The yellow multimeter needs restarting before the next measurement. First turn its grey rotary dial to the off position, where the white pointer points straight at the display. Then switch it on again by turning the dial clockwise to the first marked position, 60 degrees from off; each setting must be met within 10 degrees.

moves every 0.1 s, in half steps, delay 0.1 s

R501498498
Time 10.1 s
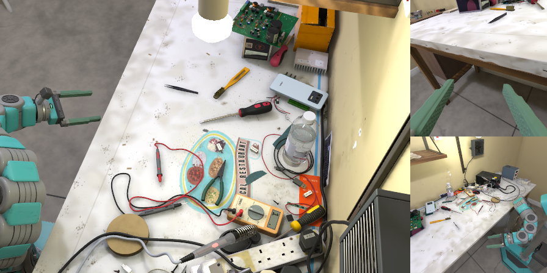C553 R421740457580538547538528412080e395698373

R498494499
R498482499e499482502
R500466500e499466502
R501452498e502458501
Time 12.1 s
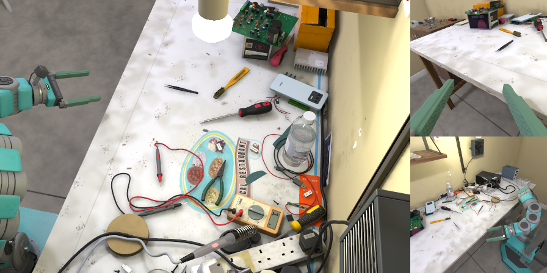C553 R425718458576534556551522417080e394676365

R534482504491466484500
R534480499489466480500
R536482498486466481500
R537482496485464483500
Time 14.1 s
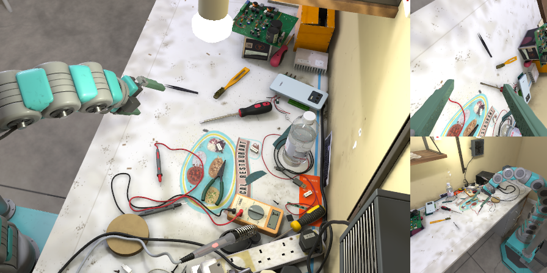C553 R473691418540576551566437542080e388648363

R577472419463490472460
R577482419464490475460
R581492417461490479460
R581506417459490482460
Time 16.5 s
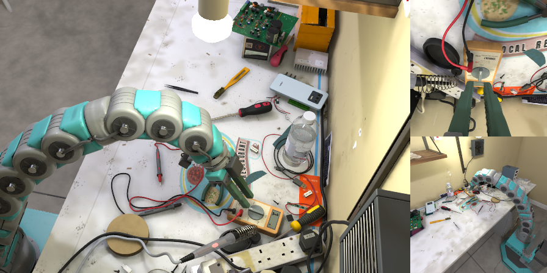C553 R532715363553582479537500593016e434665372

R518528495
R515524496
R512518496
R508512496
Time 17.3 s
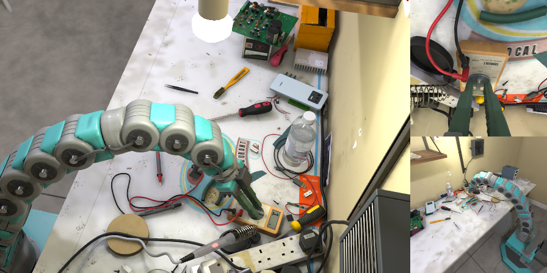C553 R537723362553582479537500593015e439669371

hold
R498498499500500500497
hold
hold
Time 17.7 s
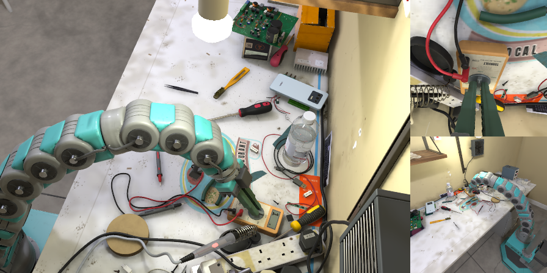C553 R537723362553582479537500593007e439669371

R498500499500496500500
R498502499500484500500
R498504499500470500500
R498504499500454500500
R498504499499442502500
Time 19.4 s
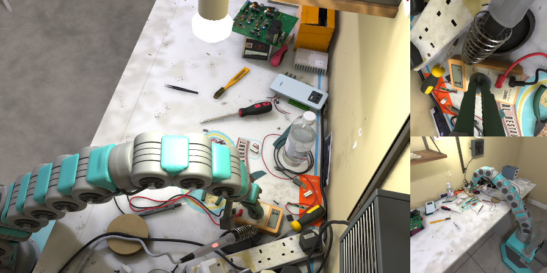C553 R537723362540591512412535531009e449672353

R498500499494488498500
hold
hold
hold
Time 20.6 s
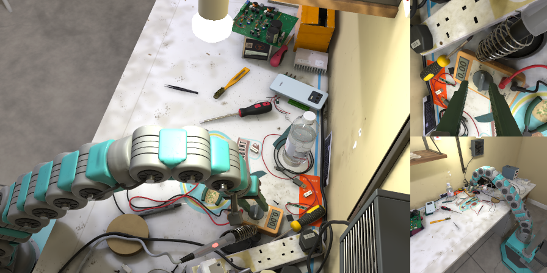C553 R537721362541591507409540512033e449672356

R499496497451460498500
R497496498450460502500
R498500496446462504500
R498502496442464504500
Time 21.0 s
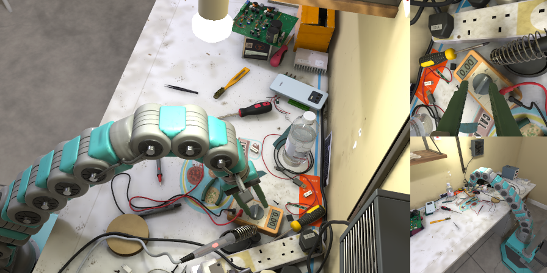C553 R537720362542589484413535465033e448672369

R498504499448470506500
R499504497458480508500
R499504497477490506500
R498504499492496502475
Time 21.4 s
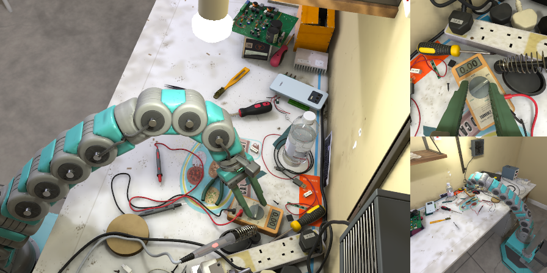C553 R537721362543582463421515441033e447675377

hold
hold
hold
hold
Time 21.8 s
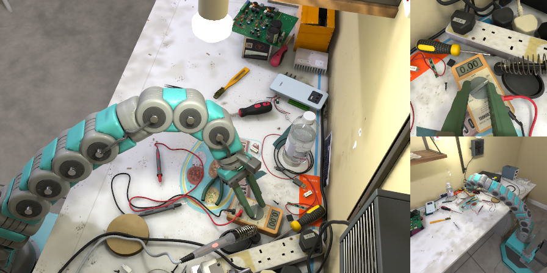C553 R537722362543581461422512439017e447676379

hold
R500500500500500500497
hold
R499500497500496500500
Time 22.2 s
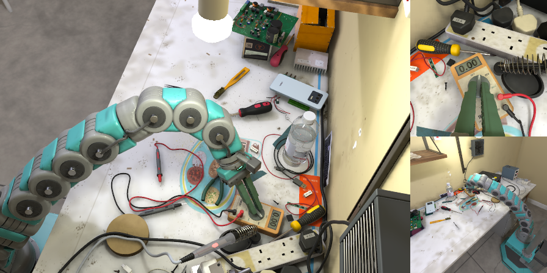C553 R537722362543581461422512439007e448676379

R499504497497480505500
R500508500492464512500
R500510500489450512500
R500510500490440508500
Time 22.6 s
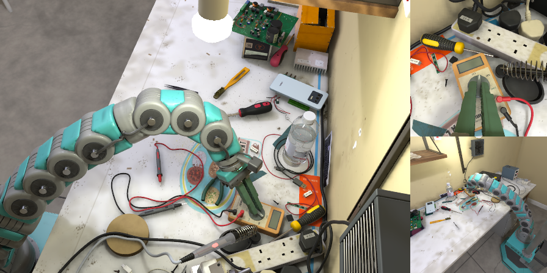C553 R537722362547582466434506425007e444673376

R497510501494442505500
R496508502497450505500
R497508501498470506500
R497508501499490504500
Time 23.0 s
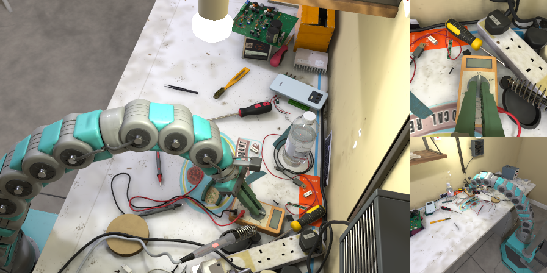C553 R537722362556581482468501405007e437668369

hold
hold
R501508498501516503505
R505508496503534502500
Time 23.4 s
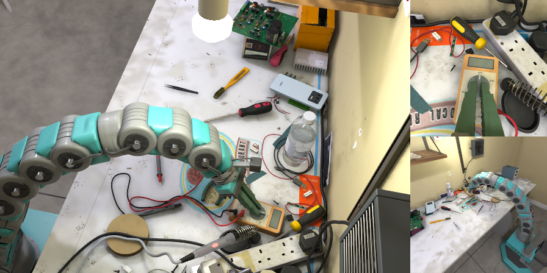C553 R537722362555581482468501405006e438668370

R506506495506552499500
R503506495511566495495
R501504496515570486500
R498500496516570477497
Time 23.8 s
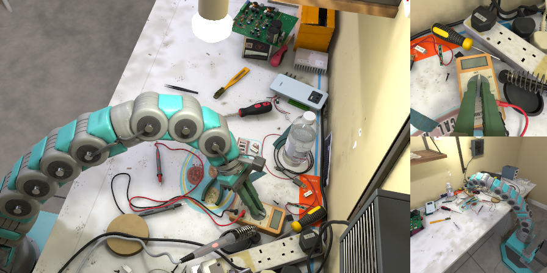C553 R538723362547582467437505422012e445674376

R497498498519566469500
R498498496521562466497
R496498495520552470500
R498498496515536479500
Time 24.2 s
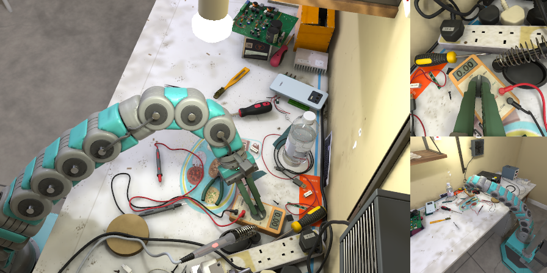C553 R538722361544577455411532468009e448678382

R499500497508520488506
hold
hold
hold
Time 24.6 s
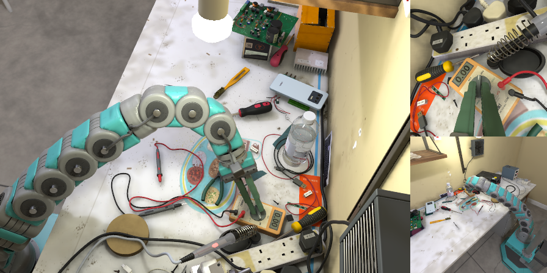C553 R538722361543577453410539481008e449679382

hold
R498500496501500498500
hold
hold
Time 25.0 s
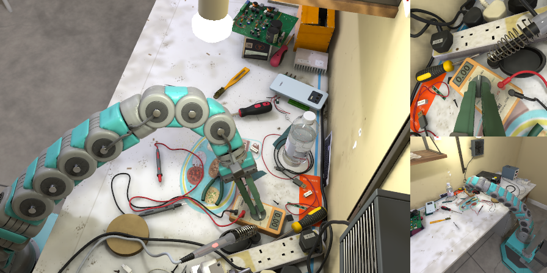C553 R538722361544577453410539481008e448678382

hold
R498496499501500498510
R498494499
R498490499
R496486502
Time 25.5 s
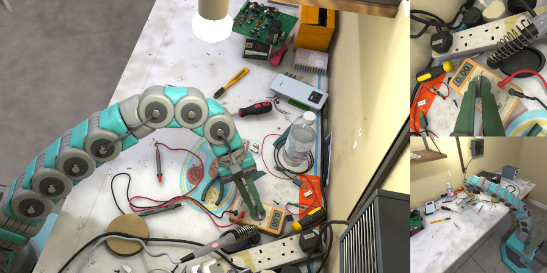C553 R538722361544577454410540481008e448678382

R488478507
R478470514500500500540
R461456522503498499540
R446444526507496497540
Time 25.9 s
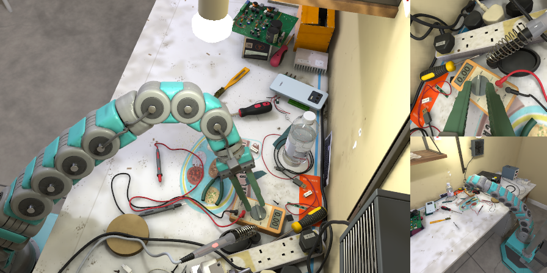C553 R535718363544577454410540481027e446677383

R430434528512496493540
R423440525516496494535
R420442521520494492500
R428452516520492492500
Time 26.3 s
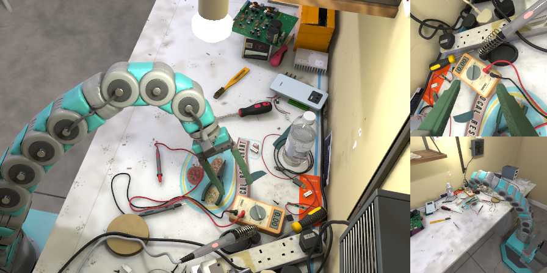C553 R522705369549578461413545482063e429665384

R442464514516494494500
R460474509514496497500
R481488504508498498500
R493494500
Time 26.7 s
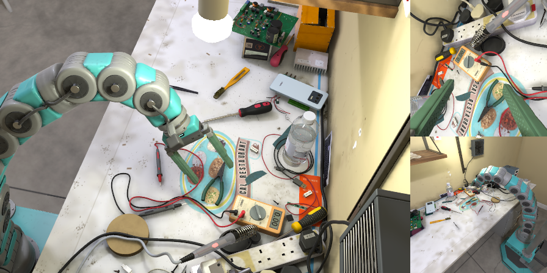C553 R509697372555580475416552484080e411655380

hold
hold
hold
hold
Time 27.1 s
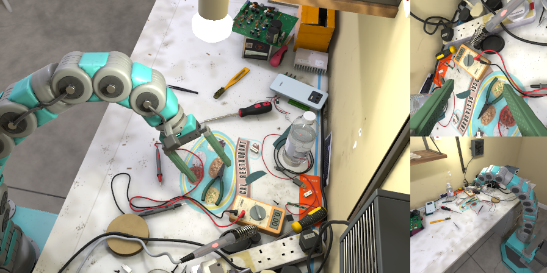C553 R509697372555580475416552484080e412655380

R497496498
R495496497
hold
hold
hold
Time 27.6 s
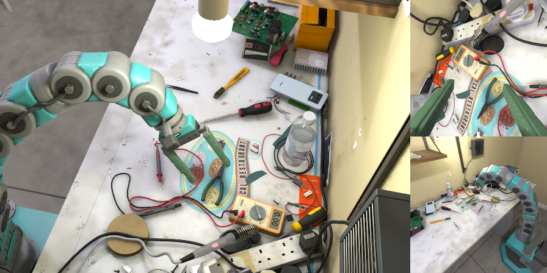C553 R508697372555580475416552484080e411655379

hold
hold
hold
hold
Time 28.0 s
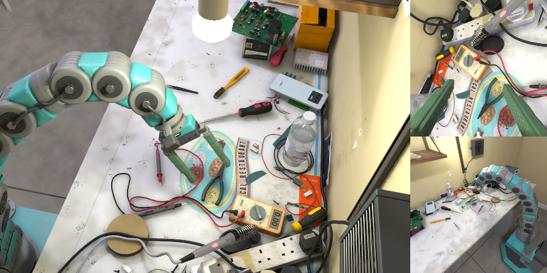C553 R508697372555580475416552484080e411655379

hold
hold
hold
hold
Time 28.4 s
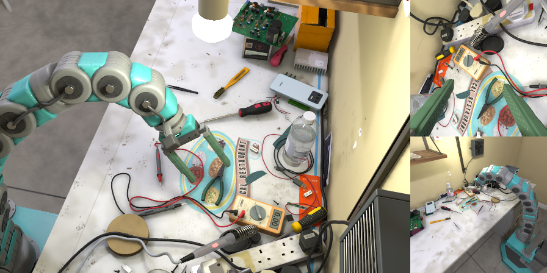C553 R508697372555580475416552484080e411655379

done
